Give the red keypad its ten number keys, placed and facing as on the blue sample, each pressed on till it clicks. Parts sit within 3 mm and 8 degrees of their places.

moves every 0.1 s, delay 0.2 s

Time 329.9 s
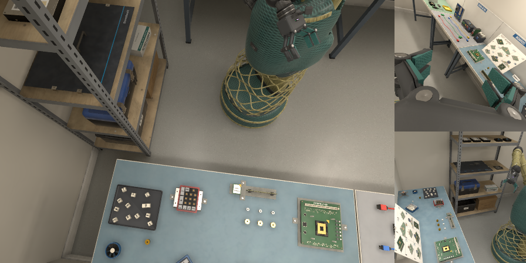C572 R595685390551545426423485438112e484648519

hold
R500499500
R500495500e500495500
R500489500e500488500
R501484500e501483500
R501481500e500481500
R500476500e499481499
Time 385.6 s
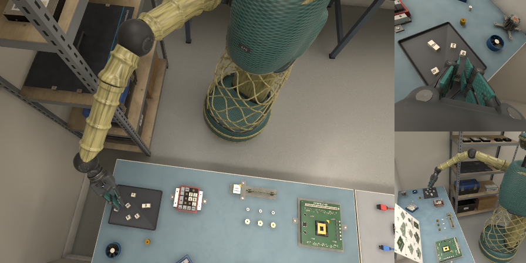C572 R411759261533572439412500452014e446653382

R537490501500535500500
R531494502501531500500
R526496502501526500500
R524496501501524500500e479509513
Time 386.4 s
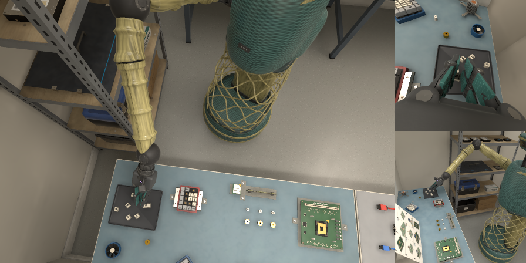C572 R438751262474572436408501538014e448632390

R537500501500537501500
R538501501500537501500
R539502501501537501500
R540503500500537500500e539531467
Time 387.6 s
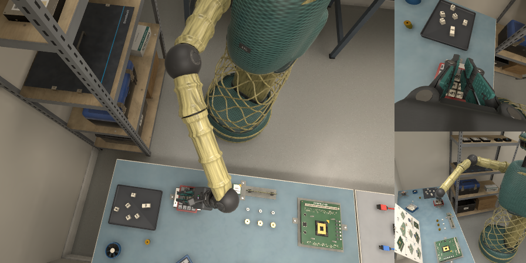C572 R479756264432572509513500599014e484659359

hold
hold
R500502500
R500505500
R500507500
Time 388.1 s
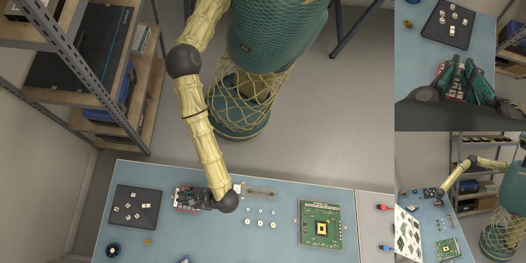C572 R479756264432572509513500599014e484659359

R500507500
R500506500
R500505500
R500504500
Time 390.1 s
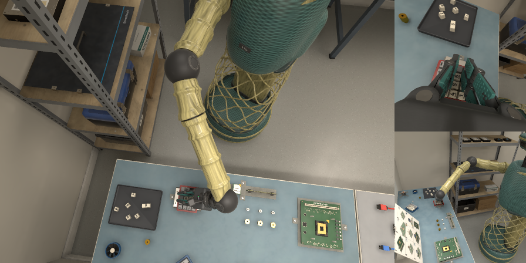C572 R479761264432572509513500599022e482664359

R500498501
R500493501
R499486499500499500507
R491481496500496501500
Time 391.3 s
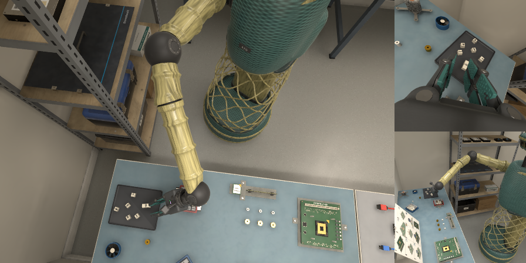C572 R450750252430568477469500595028e468655367

R456518485498480502500
R471520490499486501500
R485518495499492501500
R495511498499496501500
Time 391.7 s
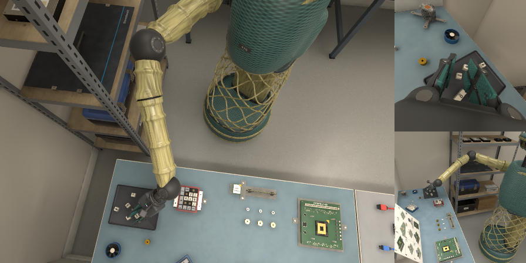C572 R430756245438565456442500581028e455659373

hold
hold
hold
R498506502
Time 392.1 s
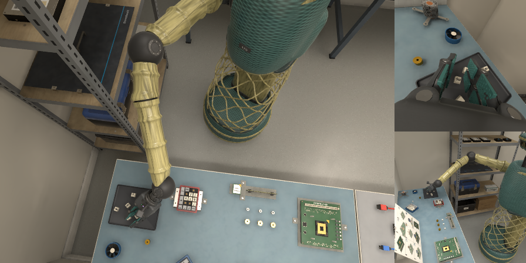C572 R428760244440564452438500578028e453662374

R497513504
R497515504
R499511501e503504497
R500506500e504502496
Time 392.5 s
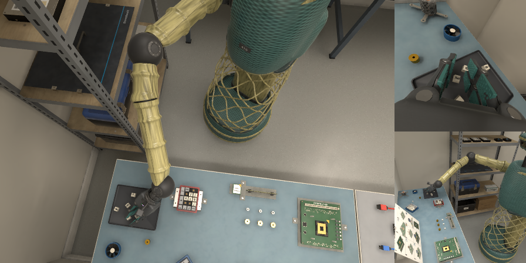C572 R427764245440564452438500578028e452664374

Re501501499
hold
hold
R501500500500500500472
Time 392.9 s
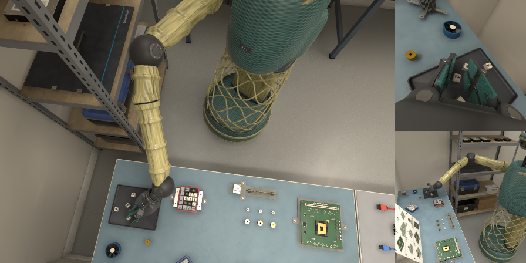C572 R427766245440564452438500578028e453665374

hold
hold
hold
hold
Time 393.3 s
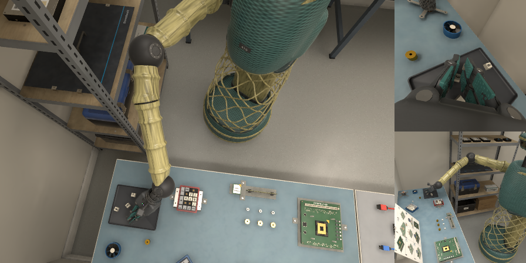C572 R427766245440564452438500578014e453665374

hold
R500494500
R501487501500499500500
R507480503500492500500
R513476505500484500500
R520478508500475500500
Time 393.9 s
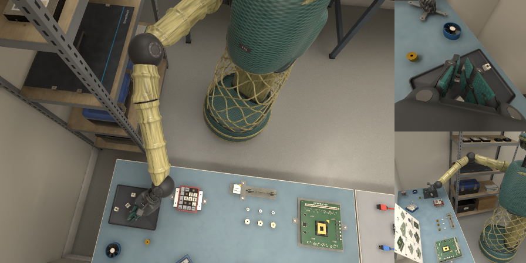C572 R427765245440564452438500578014e452663374

R526482510500467499500
R530486512500464499500
R531489512500463499500
R532491512500463499500
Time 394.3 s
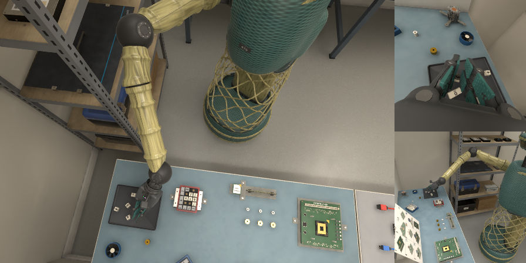C572 R433756248455564437418499558014e444651384

R531492512500462499500
R530494512500462500500
R531495511500463500500
R531497511501463499500
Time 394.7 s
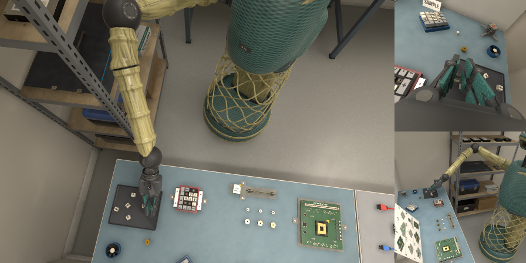C572 R448751253499564423400500501014e437644394

R531497512501463499500e513496489
R531499512500463500500
R530501513500463500500
R530503513501463500500
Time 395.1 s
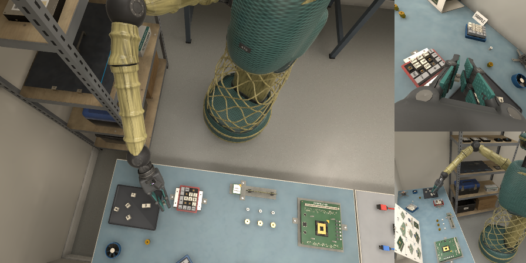C572 R462749259539564434414500449014e442638392

R531504512501463500500
R529507511500465500500
R526510510500469499500
R519514507501477499500
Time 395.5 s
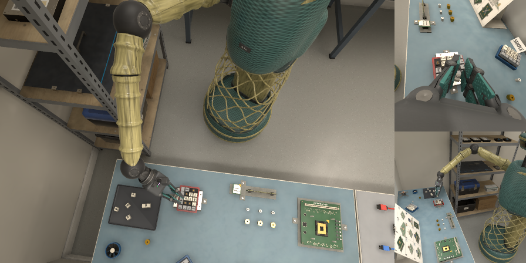C572 R474750265567565463452499412014e447645384

R512514504500486500500
R506509502500493500500
hold
hold
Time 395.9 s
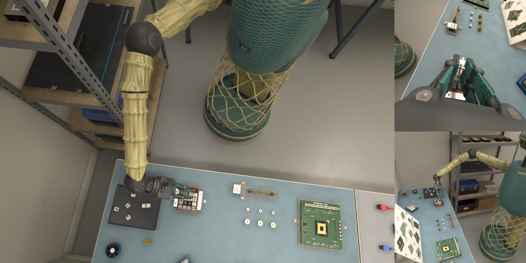C572 R482755268575565488485500401014e452655377

hold
hold
R501502500
R501505500
R500507500
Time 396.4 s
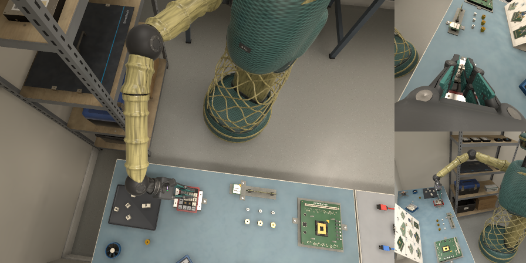C572 R483756268576565490487500401014e453656376

R500507500
R500506500
R500506500
R500505500
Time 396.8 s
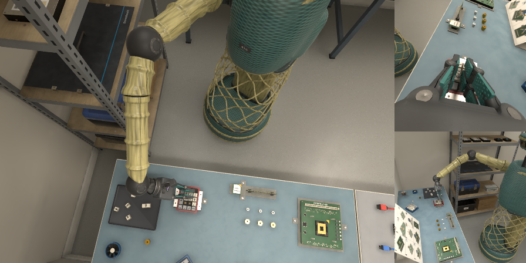C572 R483758268576564490487500401014e453658375

R500504500
hold
R500502500500500501510
R500502500500500501507
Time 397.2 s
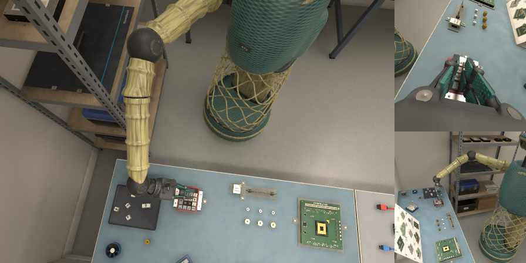C572 R483760268576564490487500401014e453659375

hold
hold
hold
hold
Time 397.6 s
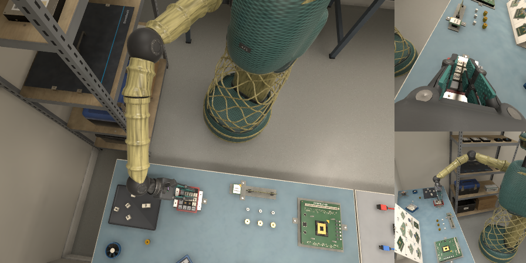C572 R483760268575565490487500401021e453659375

R501499500
R501497500
R501496500
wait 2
R500500500500500500479
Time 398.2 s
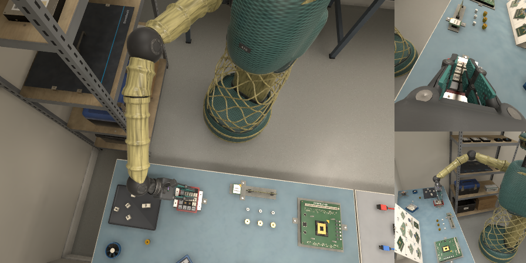C572 R483759268575565490487500401021e453658375

hold
hold
hold
R500501500
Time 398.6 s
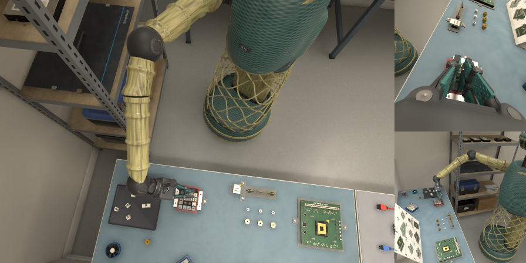C572 R483759268575565490487500401000e453658375

R500503500
R501505500
R501506500
R501507500
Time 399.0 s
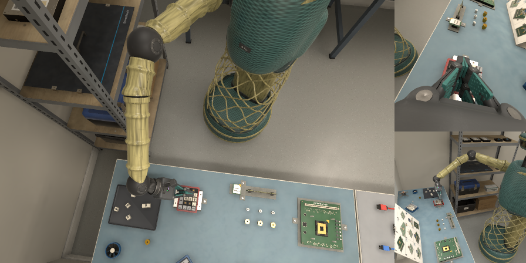C572 R483759268575565490487500401000e453658375

R501510500
R501512500
R501512500
hold
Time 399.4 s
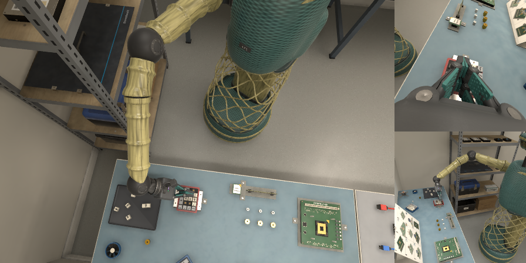C572 R483760268575565489487499401000e453660375

hold
R501501500
R498490500500501500522
R488480498500504500500
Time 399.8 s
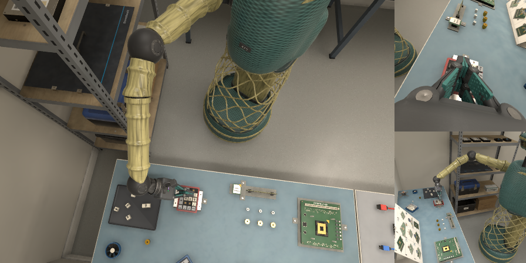C572 R483760268576565490487499401000e453660375

R474473497500508500500
R456478494500513500500
R440486491500518500500
R433494490500520500500
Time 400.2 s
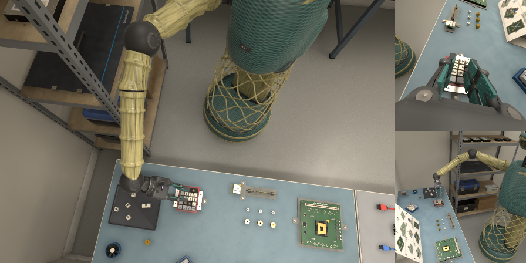C572 R475752267574565483478499402028e451655378

R432498490500520500500
R432504490500521500500
R433508489500521500500
R438514490500519500500
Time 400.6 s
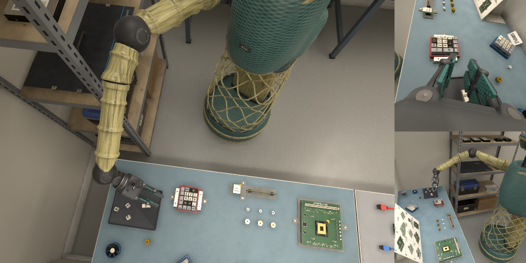C572 R446750262567565463451500413028e442656384

R446518492499517501500
R463520494499512501500
R480518497500507501500
R493512498
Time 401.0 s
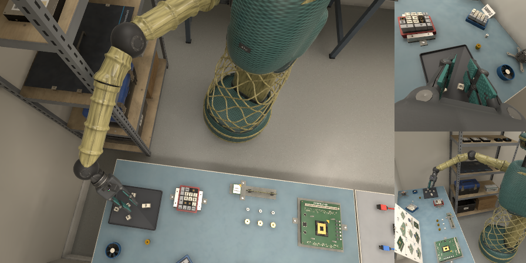C572 R421756258555565447430500428028e437665386

R499504499
R501500500
hold
hold
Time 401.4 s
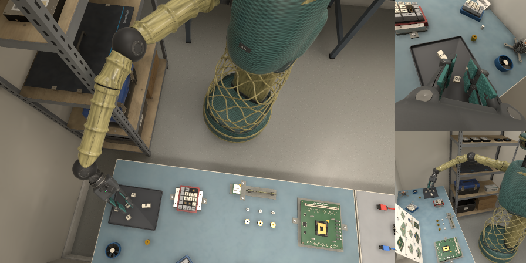C572 R418760257552565445428500431028e436670386

hold
R498506498
R497513496
R498516497
R500512499
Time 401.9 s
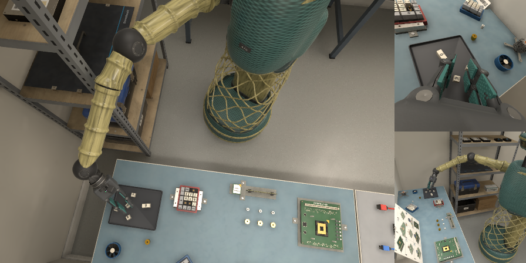C572 R417762257552565445428499431028e436671385

R501506500
hold
hold
R500500500500500500472
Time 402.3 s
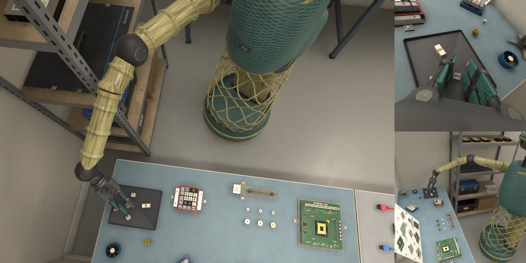C572 R417766256552565445428500431028e437676384

hold
hold
hold
hold
hold
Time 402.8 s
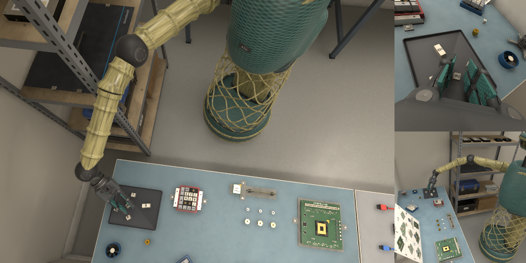C572 R417766256552565445428500431028e437676384

hold
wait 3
R500493500
R501486500500502500500
R507479500500508500500
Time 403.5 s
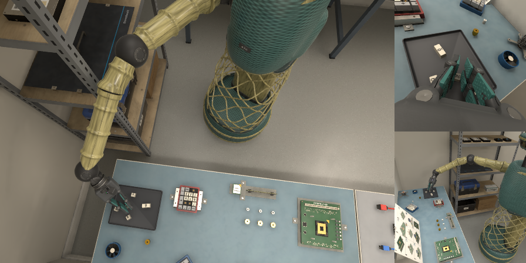C572 R417766256552565445428500431014e437676384

R515478500500516500500
R523478500499525500500e500438518
R528482501500530500500e509438514
R527488502501531500500e509452511
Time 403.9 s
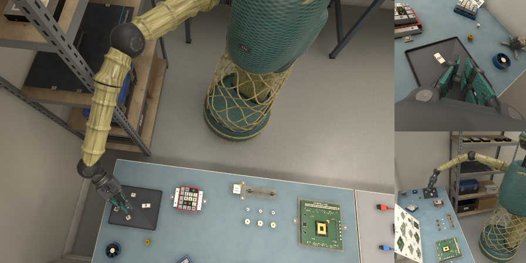C572 R419760256548565440422500437014e436663388

R524492501500529500500e501471513
R523495501500527500500
R523496502501526500500
R523495501500526500500e475525517
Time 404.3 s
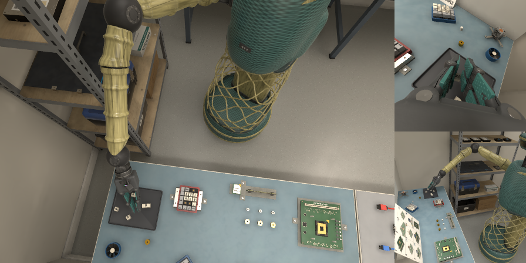C572 R432753256514564424402500481014e437643394

R522494500500526500500e485525506
R524495499500529500500e503516489
R528495500500534501500e520506474
R532496500500537501500
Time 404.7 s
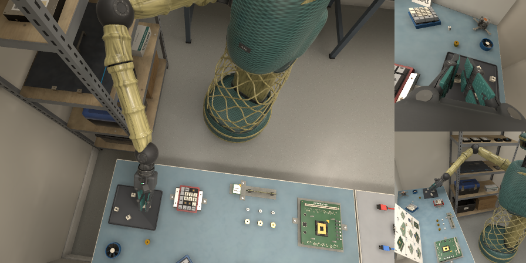C572 R440751257489564424401500515014e429650399

R533497500500538501500
R533500500500539501500
R534501500500539501500
R534502500500539501500
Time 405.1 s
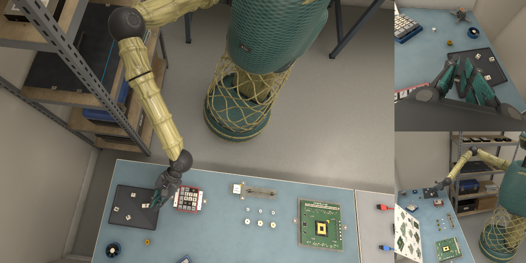C572 R454749258450565442425501566014e441652386

R534503500501539501500
R533507500501537501500
R530510500500534501500
R523512500500526501500
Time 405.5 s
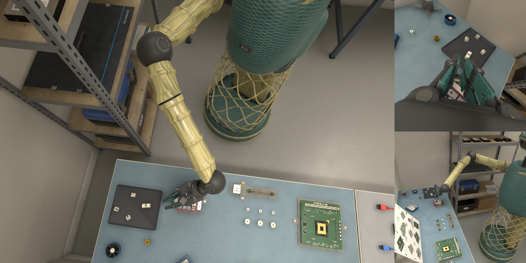C572 R468750258427565479472501596014e464660368

R515514500500517501500
R507510500500508500500
hold
R499500500499500500500
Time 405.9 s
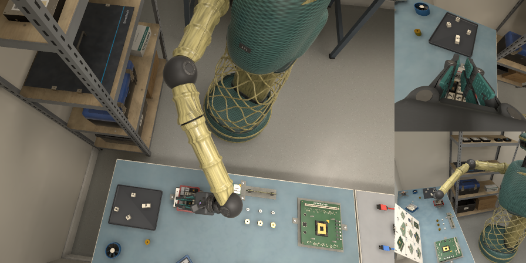C572 R479755259424565509511500599014e481673358

hold
R500500500
hold
hold
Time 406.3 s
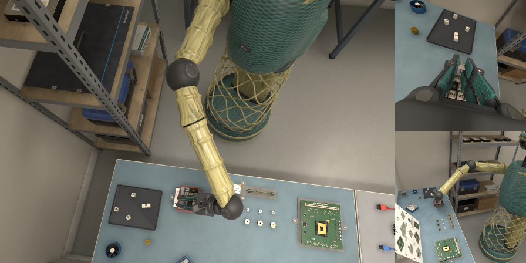C572 R479756259424565510514501599014e482675357

R500501500
R500504500
R500506500
R500507500
R500507500
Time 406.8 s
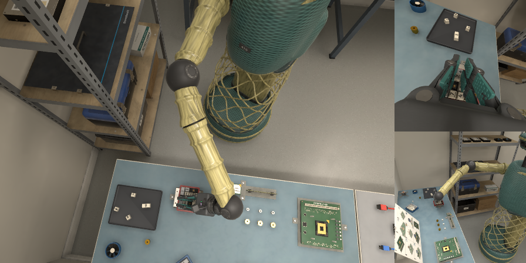C572 R479757259424565510514501599014e482675357

R501506500
R501505500
R501504501
hold
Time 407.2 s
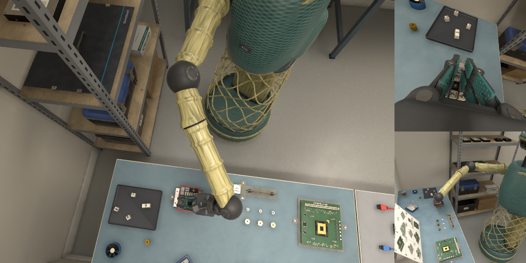C572 R479760259424565510514501599014e483677357

R500503500500500500510
R500503500501500500507
hold
R500503501
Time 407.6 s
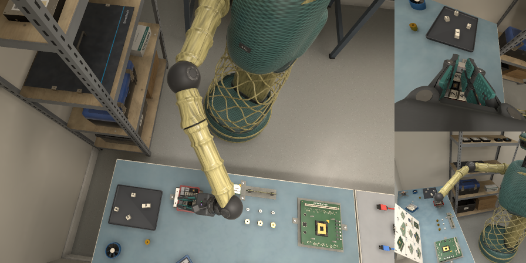C572 R479760259424564510513501599018e483677357

R500503501500500499500
hold
hold
R499499501
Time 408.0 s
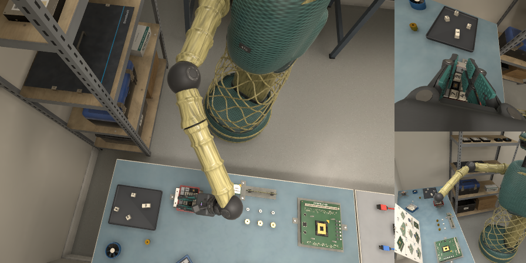C572 R479760258424564510513501599021e483678357

R498496501
hold
R500498501
hold
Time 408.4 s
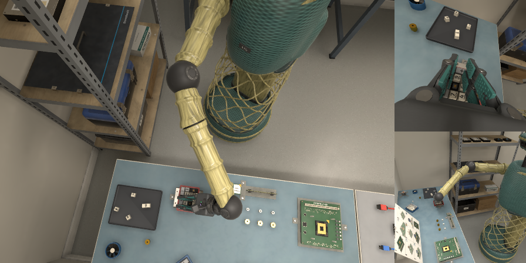C572 R479759259424565510513501599021e483677357

R500500500500500500479
R500500500
hold
hold
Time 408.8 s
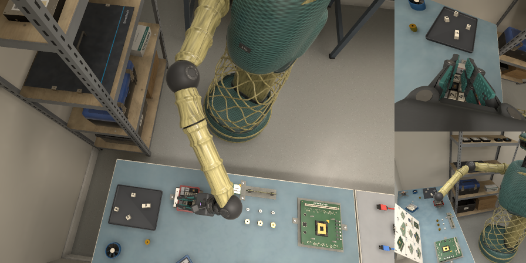C572 R479759259424565510513501599017e482677357

R500501500
R500503500
R500505500
R500507500
R500508500
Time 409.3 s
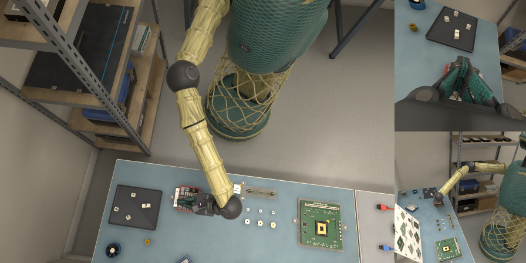C572 R479760259424565510513501599000e483677357

R500511500
R499511500
hold
R499511500
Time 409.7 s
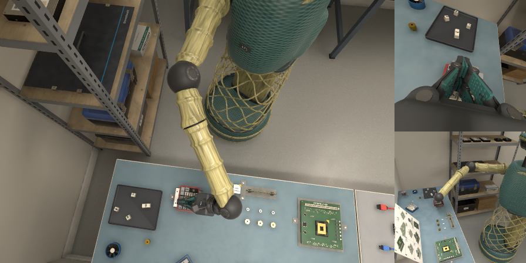C572 R479760259424564510514501599000e483678357

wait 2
R500501500
R498490500501499499522
R488480499500494497500
R475475499500487495500
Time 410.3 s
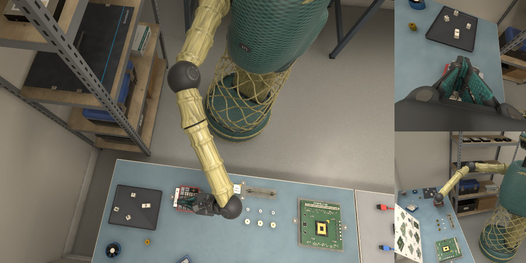C572 R479760259424564510513501599000e483678357

R455479498500479492500
R440487495501471490500
R433493494502467488500
R434496494503466488500
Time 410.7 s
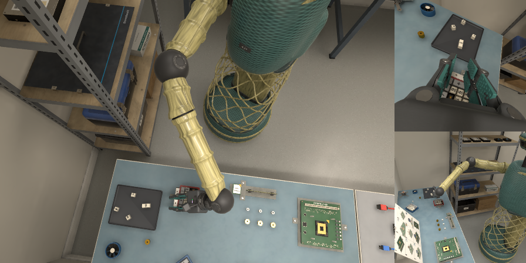C572 R469752258428569497495500600028e470668363

R437499493504467489500
R441503493505469490500e459504535
R446505493505471492500
R451505493505473493500
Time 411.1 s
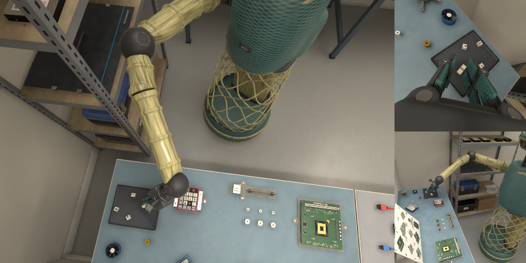C572 R444750255445579472454499589028e443664381

R455508494505475494500
R456512493506476495500
R458515493506477496500
R466517494505481497500
